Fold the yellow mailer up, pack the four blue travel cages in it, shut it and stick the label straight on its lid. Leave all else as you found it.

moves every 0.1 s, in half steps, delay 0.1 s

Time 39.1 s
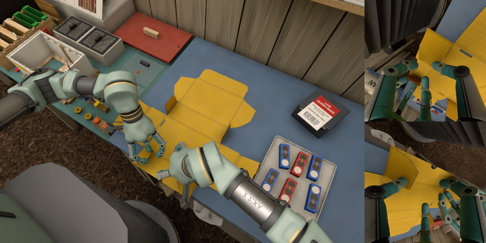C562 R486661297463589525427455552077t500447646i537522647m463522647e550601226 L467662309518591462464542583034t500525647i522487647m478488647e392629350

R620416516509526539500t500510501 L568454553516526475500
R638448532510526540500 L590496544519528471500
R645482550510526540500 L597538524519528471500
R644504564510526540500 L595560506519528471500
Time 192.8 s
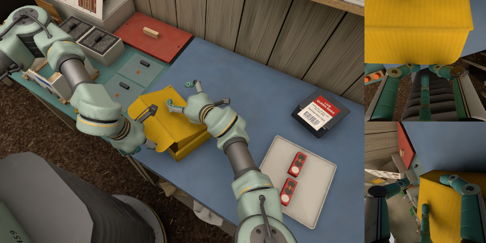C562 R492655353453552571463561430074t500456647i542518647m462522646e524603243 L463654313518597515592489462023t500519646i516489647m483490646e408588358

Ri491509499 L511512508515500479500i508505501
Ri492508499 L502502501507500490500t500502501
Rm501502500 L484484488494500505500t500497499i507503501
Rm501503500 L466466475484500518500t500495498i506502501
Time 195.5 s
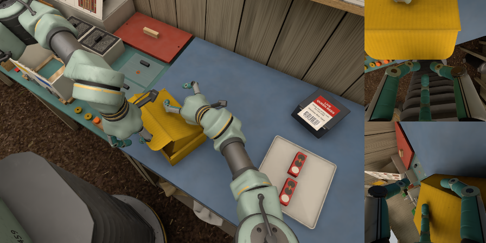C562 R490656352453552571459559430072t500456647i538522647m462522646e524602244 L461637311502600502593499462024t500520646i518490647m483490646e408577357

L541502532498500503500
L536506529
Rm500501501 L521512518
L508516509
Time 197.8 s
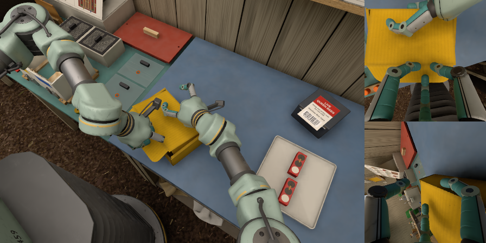C562 R489656351457551574467568435072t500456647i538522647m462522647e525601242 L469652317527594521590483460023t500520647i517491646m483490646e408586358

R499496502496502505500i500501500 L469462477505500494500
R504494505491504513500 L453460466506500492500t500499499i501499500
R507494508487504518500i500502501 L440476456506500492500i500499500
R505494506487504518500 L438498452505500494500i499499499
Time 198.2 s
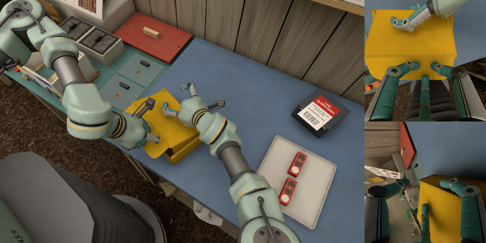C562 R489656351456551574465566433072t500456647i538521646m462522647e525601242 L466648315530593523590481460026t500521647i519490647m483490646e408582358

R502496504491502513500 L445522457506500495500
Ri500499500 L455538467506498495500
L469538477505500494500i499500500
R498496499 L484524488502500497500
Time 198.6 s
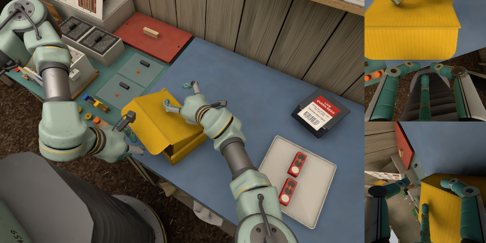C562 R490656352453552571459558430072t500456647i538523647m462522647e524603244 L456650307533591526589479459024t500520646i518490646m483490646e411582355

hold
hold
hold
hold
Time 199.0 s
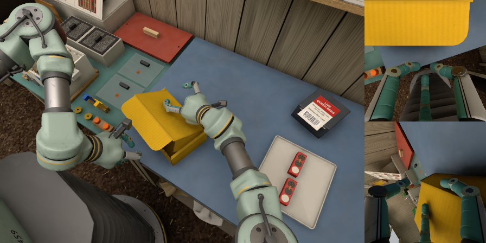C562 R490656352453552571458558430072t500456647i538522647m462522647e524603244 L455653306534590527589478459024t500520646i517490646m483490646e413584354

L504482505493500510500
L509466512485500521500
R496498499 L514452518477500531500
R496498499500502497500 L516452519475500531500
L520468517479500525500
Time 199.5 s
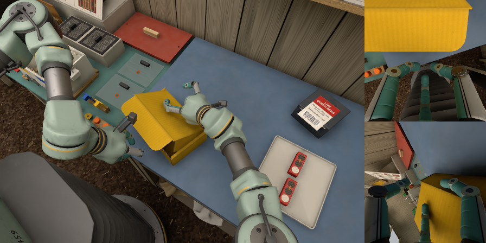C562 R490656352453552571458558430072t500456647i538522647m462522647e524602244 L456649307526594521591484461024t500520646i517490646m483490646e409583356

L523490517487500515500
R496496499501500498500 L519516514496502505500
Rm500501500 L513532512502502497500
L510540510508500489500
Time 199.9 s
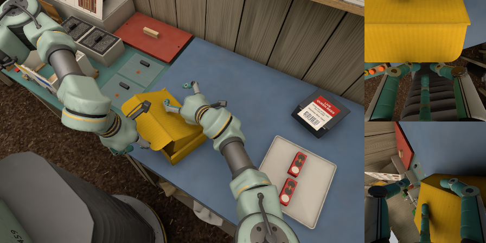C562 R490656352454553571459558430072t500456647i538522647m462521647e524602244 L459646310514598511592491462024t500520646i517489646m483490646e407582358

L512540511512500484500
R497498498 L516536512514500481500i503502501
Ri500501500m499502500 L518532513514500481500i504502501
Rm499503500 L519528514513500482500i505502501
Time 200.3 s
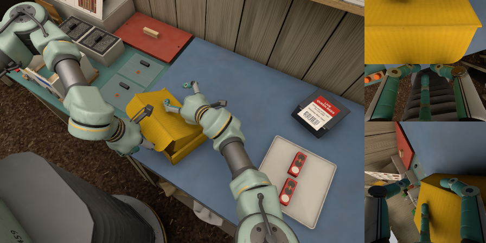C562 R490656352454552572459559430071t500456647i538521647m462521646e524602244 L462653312522596517591487461023t500520646i514489646m483490646e408586358

L520524517512500484500i506502501
L521518518509502487500
L521512518508502489500i507502501
Rm499504501 L521508515507500490500
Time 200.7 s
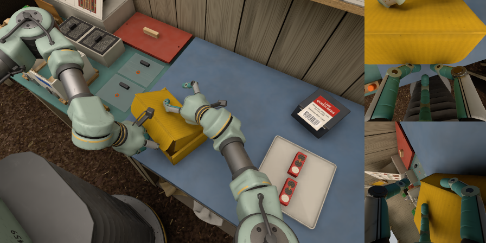C562 R490656352454552572459559430072t500456647i539521647m462520646e524602244 L466658315530592524590481460023t500520646i514489646m483490646e409589357

Ri499502500m498505501 L519506514i508503501
L513502509504500495500i508503502
L507500508
Rm498506500
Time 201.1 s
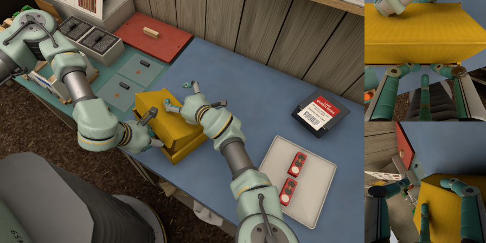C562 R490655352454552572459559431072t500456647i538522647m462520647e524602244 L469660317534590527589479459024t500520646i517490646m483490646e409590357

hold
hold
R494502498502498497500m498507500
R494502498506496492500 L499496502500498500500
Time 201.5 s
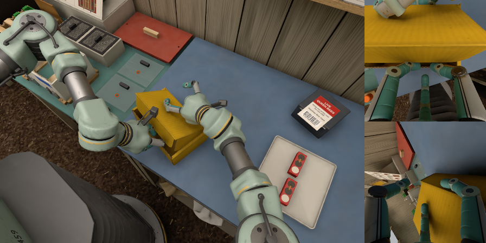C562 R490655353454552572459559431072t500456647i538522647m462520646e524602244 L469660318535590527589478459024t500520646i518491647m483490646e409590357

R494502495511496486500i499500500 L497496500501498498500i504501501
R490504493514496481500m498508501 L498496499502498497500
R489506492515496479500i500499500 L498498499504500495500
R487506491515496479500m499509501 L498498499
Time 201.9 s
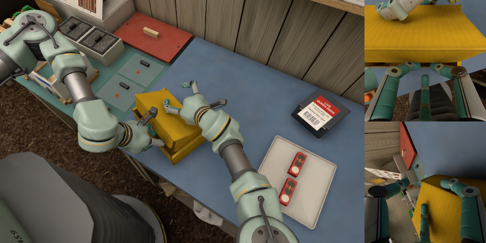C562 R490655352456551574465566434072t500456647i537523647m461520646e525602243 L469660318535589528589478460024t500520646i518490647m483490646e409590357

R487506491514494481500 L496496499504500495500
R487510491514494481500m499511500 L496496499504500495500
R487512491513494482500 L494494498505500494500i504502500e503486500
R488514489512496484500 Lt500500501e504482498
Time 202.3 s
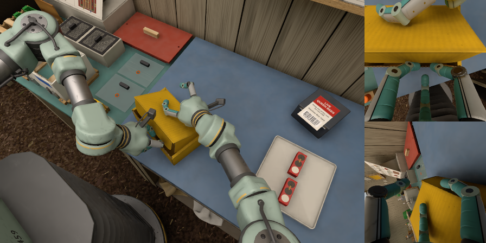C562 R490655352459548578473575439071t500456647i538522647m460516647e525602241 L469660317537588530588476459024t500520646i518490647m483490646e410590357

Rm501516500 L496492499504500495500i504502500
R489514492m501519500
Rm501521500
Rm501522500
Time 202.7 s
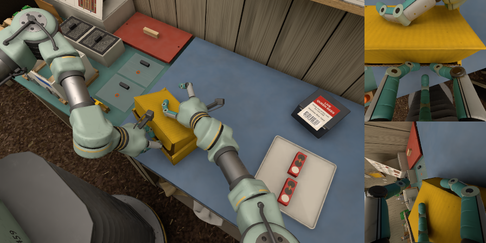C562 R489655351460546579476578442071t500456647i538522647m461514646e525601240 L468661317539587530587475458023t500519647i517489647m483490646e410589356

R490516493m501523500 L500490503
R490516493498498496500m500524500 Lt500502500i504503500
R495514496491500506500m500525499 L502488501499498502500
R499512502480502517500m500526499 L501486498496498505500t500502501
R502510504474504525500m499523499 L500480497495498506500t500502501
R504508505474504525500m501522498 L494476495494498508500
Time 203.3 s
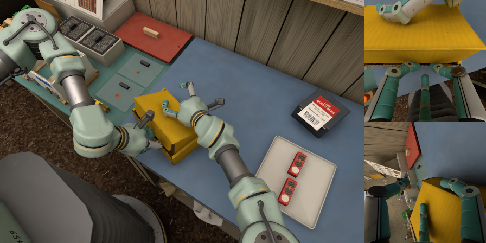C562 R489655352459548577471573439072t500456647i538522647m460520647e525602241 L468661317538588529588476459023t500519646i517490647m483490646e410589356

R502504504480502520500 L484472491492498511500
R500504500488502513500m503517499 L477468483489500514500
R497504498494500505500m503514499 L471462479487500518500
Rm504513499 L469458477486500519500
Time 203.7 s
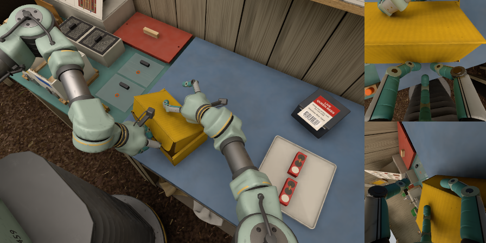C562 R491655353453551572460560431076t500456647i538522647m460529646e524602244 L466657315532591525590479460024t500520647i517491646m483490646e410586357

Rm505511499 L473452480486500519500i505501501
L478448486486500519500i505500501
Rm505509499 L489446494486500519500t500499499
Rm505508500 L504448505487500518500
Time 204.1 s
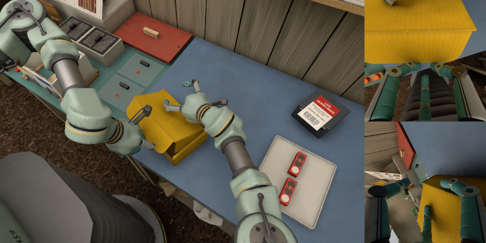C562 R491655353453551572459559430075t500456647i538522647m461530646e524602244 L462651311522596517591486462024t500521647i517492646m483490646e409582357

Rm505507500 L521460518488500516500t500499500i505499502
Rm505506500 L534476528489500512500
Rm504506500 L531488525
Rm502507500 Li507500502
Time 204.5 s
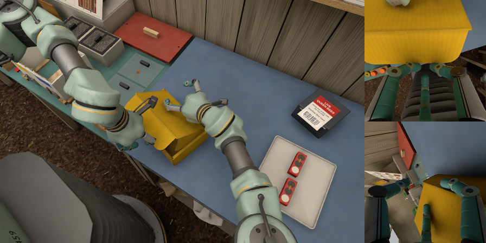C562 R491654353453551572458559431072t500456647i538522647m463525647e524602244 L464644312512599510592493462022t500519646i516490646m483490646e408578357

Rm501509500 L506494509
Rm501510500 Lt500502500
Rm501511500 Li509500502
Rm500511500 L498494503501498498500
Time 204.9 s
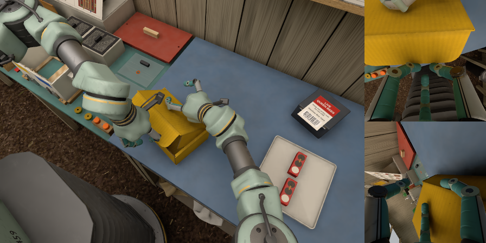C562 R491654353452551571458558430071t500456647i538522647m464520647e524602244 L466644314511599508592493462022t500519646i515490646m483490646e408579357

L493500492503494500500t500502501i510500503
Rm500512499 L488506479503490500500
R491510498501494496500 L478508469500490500500t500503501i511500503
R494508501501490496500m501510499 L471502469499494502500
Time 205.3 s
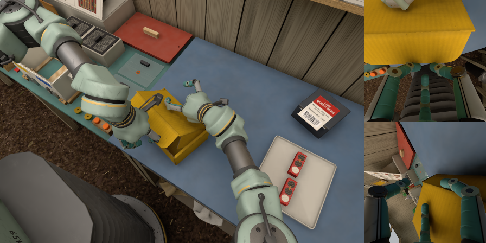C562 R491654353452552571459558430072t500456647i538522647m462522647e524602244 L465645313510599509593493465023t500520646i517490647m483490646e409579356

L469490475496498505500t500499500
L474476481496500505500i503500500
Rm503506500 L487462491496500505500i497500499
Rm503504500 L498456499495500504500i493500498
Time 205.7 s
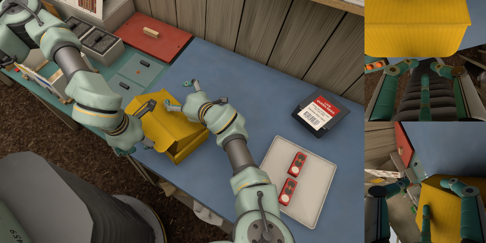C562 R491655354450552569462558428074t500456647i538522647m461526646e523604245 L461644308509599508594494467029t500520647i525490649m483490646e410579356

L513460512496500505500i493500498
Rm503503500 L523470519496500505500i495500499
Rm503502501 L520482517498500503500
Rm503501501 L510490510
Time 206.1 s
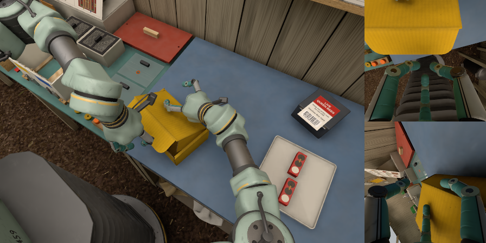C562 R491655353450552569462559428074t500456647i538522647m461526646e523604245 L462638309506600505594496467024t500520647i519490647m483490646e409575356

hold
Rm503500500
hold
Rm502500499 L499502502
Rm502500499 L508518506
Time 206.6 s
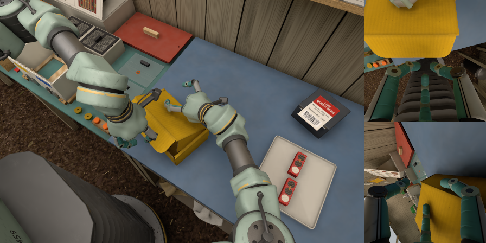C562 R491656353450552569462559428073t500456647i538522647m463524647e523604245 L464637311505600505594496467024t500520647i518490647m483490646e409574356

R497498498500500500500 L516538512
R497498498499500502500m501500500 L518542513
R495496496498498503500m500499500 L512536511
Rm499500500 L507524508
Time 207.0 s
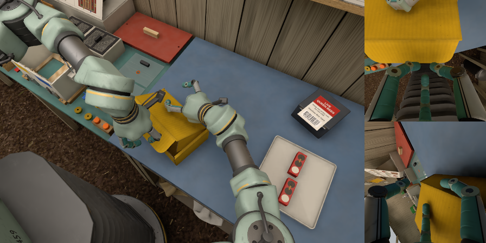C562 R491656353450552569462559428071t500456647i538522647m464523646e523604245 L466642312505600505594497467024t500520647i518490647m483490646e410577355

R494496498m499500500 L504518505501500498500
Rm498499500 L504518505505500494500
L505522506509500487500t500501500
L507526508516500482500
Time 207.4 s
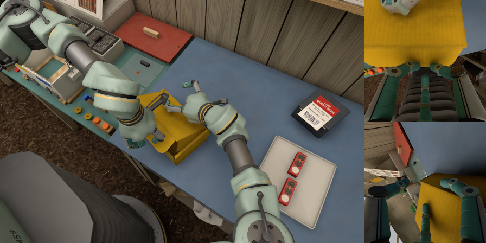C562 R490656353449552568462557427072t500456647i538522647m463523646e523604245 L468646314506600505594496467024t500519647i518490647m483490646e411580355

L507526508518500479500
L508524509519500477500
L510524510519500477500
L512522511518498479500
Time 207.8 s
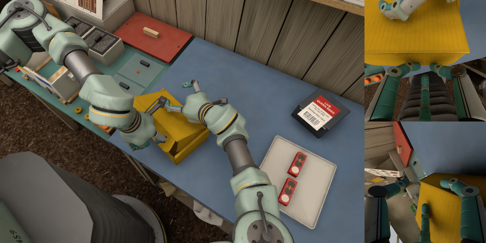C562 R490656353449552568462558427072t500456647i538522647m462522646e523604245 L469651315517597515593489466023t500519646i517490647m483490646e411582356

L510518510518498479500
L507512508t500502501
Ri500501500 L502506504506500492500
Lt500503501
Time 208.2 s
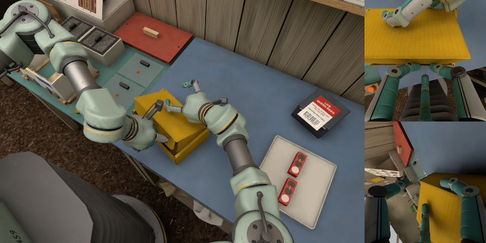C562 R490656353448552568463558427072t500456647i538521647m462522646e523604245 L472654317529592525592481465023t500519646i517490647m483490646e412583355

hold
L500498500500500500500
R497498498501502498500 L500500500t500503501
R495498496510500490500 L500506503502500497500
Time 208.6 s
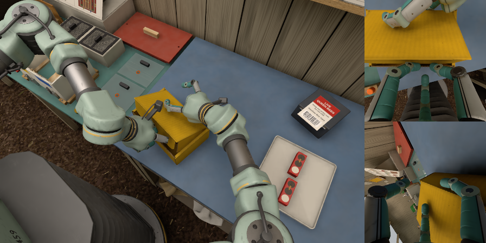C562 R490656353448552568463558427072t500456647i539521647m462522646e523604245 L472654317530592526592480465023t500519646i517490647m483490646e411583355

R492500494518498479500i499502500 L499514504505500494500
R490500493523496475500 L498520503508500493500t500503501
R490502493522496477500 L497522500509500492500
R490504493520496480500m500503501 L496522499508500493500t500503501
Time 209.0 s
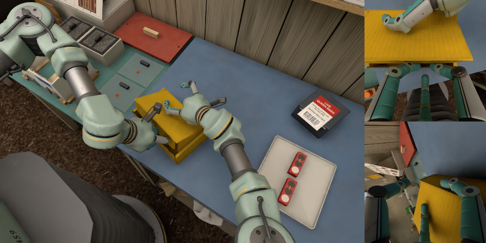C562 R490656352453550572470568433072t500456647i538522647m462519646e524604243 L472657318533590528591478464024t500520646i517490647m483490646e412584355

R489504492517496480500 L494520498505500494500
R489506492518496479500m500505501 L491514496
R490506490518496479500m500506501 L490506493
R492508491516496482500m499508501 L484498488t500502501
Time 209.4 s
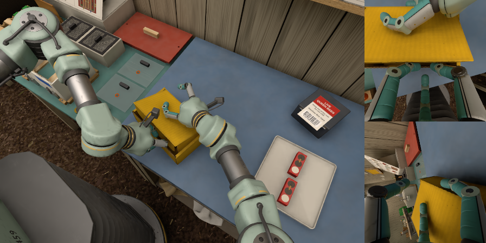C562 R489656351457547577480578441071t500456647i538523647m462517646e525605241 L471660317536588531590476463024t500520646i517490647m483490646e413587354

R492506491512496487500 L481488489t500498501i497503500m503502500
Rm498509500 L481468499498500503500t500496500i496503500m504502500
Rm499510500 L485450514494500508500t500494500i495503500
Ri500500499m498511500 L485438537492500511500t500494499m504503500
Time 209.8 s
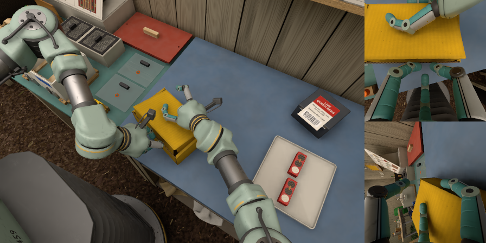C562 R488657351458545579486583446071t500456647i538523647m461517647e525607239 L469658316535589530590477464018t500518647i514492647m485491646e413586354

Ri501499500m499511500 L488440556489500512500t500496499i496502498m503502499
Rm499512500 L491452573490500510500t500498500i499500500m502501500
Rm500512500 L495464581490500510500t500497499i496502498m503502498
Rm500513500 L501482576492500511500t500501500i501499500m499500500
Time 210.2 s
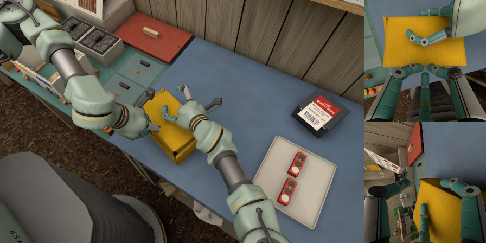C562 R488657351458545579486583446072t500456647i539522647m461519646e525607239 L467649325529592525592481465010t500514646i511494646m488493646e404579360

R497504498 L509496566490500510500t500497498i496502498m504502498
L509504542t500501501i501499501m499500501
Rm500511500 Lt500500501
hold
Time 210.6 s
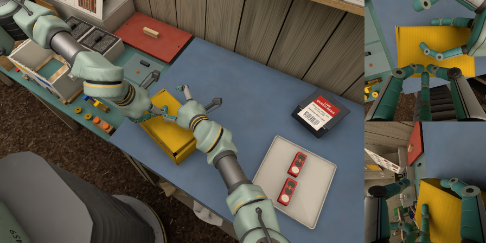C562 R488657351458545579486583446073t500456647i539522647m461522646e525607238 L468648336524595520593484466007t500512646i510494646m490494645e397579363

Lm499499501
hold
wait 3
Rm501510501
hold
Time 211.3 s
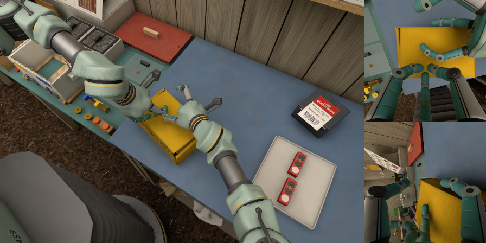C562 R488657351458544579486583446073t500456647i539522647m461522646e525607238 L468648336524595520593484466010t500513647i511494646m489493647e397579363

hold
R498498499 L496514492500498500500
R503492500m501509500 L492528487500496500500
R509484502 L489542484
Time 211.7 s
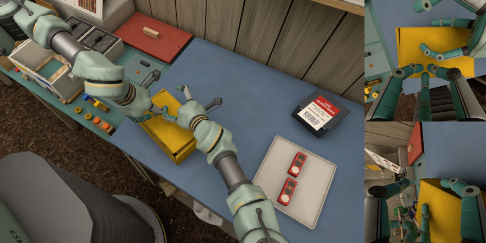C562 R488657351458545579486583446073t500456647i539522647m462523647e525607238 L468649336524595520593484466010t500513647i511494646m489493647e397579363

R519474501 L490542487
R531460495m501505499 L492540491
R540446490m500498499 L492538494
R547440480m499493500 L495532496
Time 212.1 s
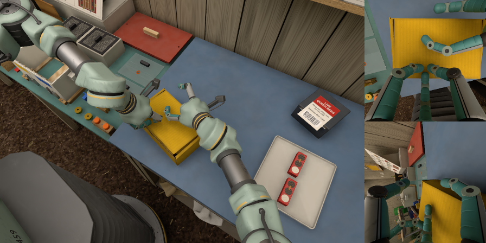C562 R491653351458545579487583446076t500456647i539522647m463531647e525606238 L467656334524595521593484467009t500513647i511494646m490494646e398584363

R546440474m499492500 L497524498
R531458478 Lm497499502
R514476488 Lm496499502
hold
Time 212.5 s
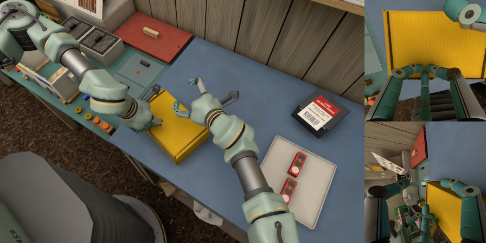C562 R499644348459545579487583446073t500456647i539522647m462523647e528602232 L466660333524595521593484467007t500513647i511494646m492494645e399587363

Lm494498503
R497498500 Lm493498503
Lm492497504
R506496499503502500500
R522494501508508499500e502504491 Lm491497504
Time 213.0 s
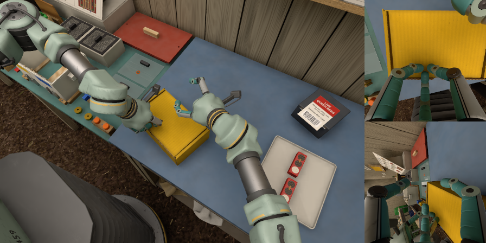C562 R499644347458545579487583446073t500456647i539522647m462523647e528601232 L466660333524595521593484467007t500513647i511494646m492495645e399587363

R553492502514518498500e503506485 Lm491497505
R587492500521530495500e505510476 Lm490497505
R625490493525542493500e505518459
R659496480527554487500e504524454 Lm489496505
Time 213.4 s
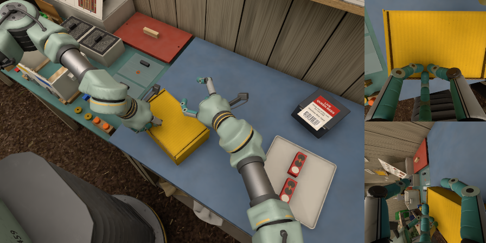C562 R507643348466540585484587453073t500456647i539522647m462523647e529602229 L466660333524595521593484467008t500513647i511494646m492495645e399587363

R685500462525562483500 L498504499m489496505
R704508439519570477500 Lm488496505
R709514416512574474500e503518442 Lm488496505
R703522396505572474500e500518443 Lm487496505
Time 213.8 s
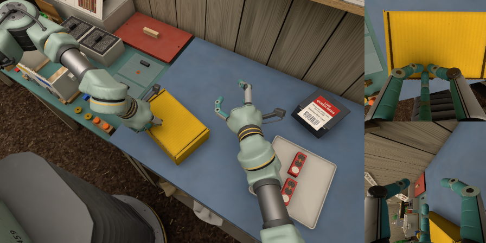C562 R538642343499528596479594473073t500456647i539522647m462523647e530605220 L467660333524595521593484467008t500513647i511494646m491494646e399587363

R683526387497568473500e498518449
R651524390492558477500e498514459 Lm486495505
R612518406491546481500 Lm485495506
R570512435493532490500
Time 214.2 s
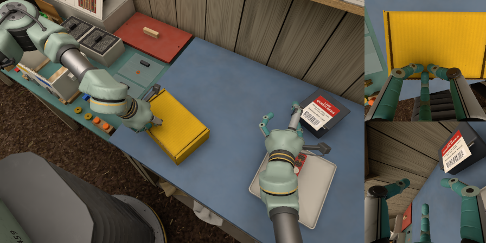C562 R572647325541524588484597481073t500456647i539522647m462523647e530607210 L467660333524595521593484467008t500513647i511494646m491494646e398587363

R535506463 Lm484496506
R511500488
R500498497
Lm483495506
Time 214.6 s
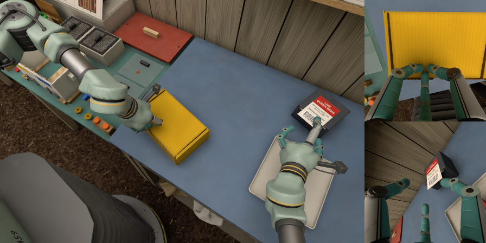C562 R582649317554524581486597480073t500456647i539522647m462523647e530608207 L467660333524595521593484467008t500513647i511494646m491494646e398587363

hold
R497498500t500503500i498499500m502498500
R496514509t500511500i490495500m509494500 Lm482495506
R495538521500500497500t500512500i489494500m510494500
R498556533t500512500i489494500m511494500 L497506498499500502500
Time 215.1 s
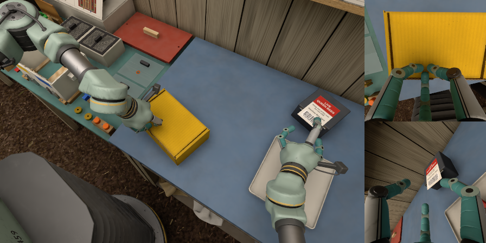C562 R582649317554524580486597480067t500459647i537521647m464521647e530608207 L467660333524595521593484467008t500513647i511494646m490494646e398587363

R506560542t500512500i489494500m511494500 Lm481495506
R523550547t500502499i498499499m502499499
R535538551t500507498i491495497m508495497 Lm481494507
R544522545t500504500i496497500m505497500 Lm480494507
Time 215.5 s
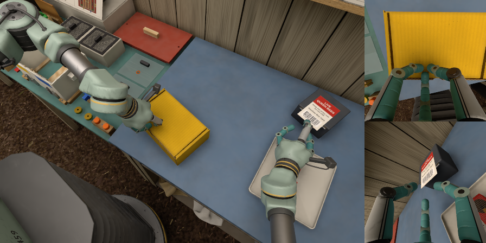C562 R583659323554524581487597480040t500473647i524514647m476514647e527617215 L467660333523595521593484467009t500513647i511494646m490494646e399587363

R543510539t500506499i494496498m507496498
R531502523t500509497i489493496m512493496
R514498511t500499500i500500501m500500501
Rt500504499i495497499m505497499 Lm479494507
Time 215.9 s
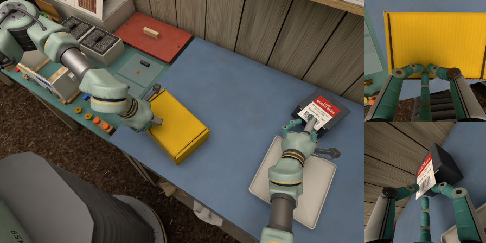C562 R591663331554524581487597480025t500479645i518510644m483510644e523624227 L467660334523595521593484467009t500513647i511494646m490494646e399587363

Rt500497502i503502502m496502502
Rt500503499i495498498m504498498
Rt500501502i499500502m500500502
Ri499500502 Lm478494506
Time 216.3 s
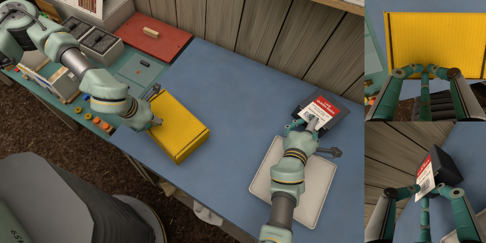C562 R592663331554524580487597480022t500480645i516509645m484509645e523624228 L467660334523595521593484467009t500513647i511494646m490494646e399587363

Rt500501501i500500502m500500502
Rt500504501i497498501m503498501
Rt500505500m504498500
R496496499i496497500m504498500 Lm478494507
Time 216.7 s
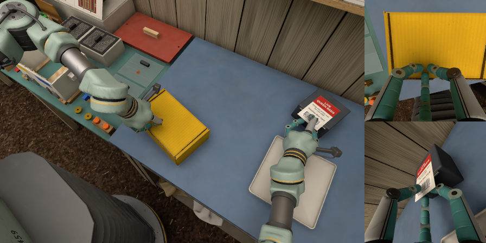C562 R591663331554524580487597480018t500482646i514508647m485508647e523624228 L467660334523595521593484467009t500513647i511494646m489494646e399587363

Rt500505500i495497500m505497500
Rt500505500i495497500
Rt500503500i495497500m504497500 Lm478493507
Rt500499500i495497500m505497500
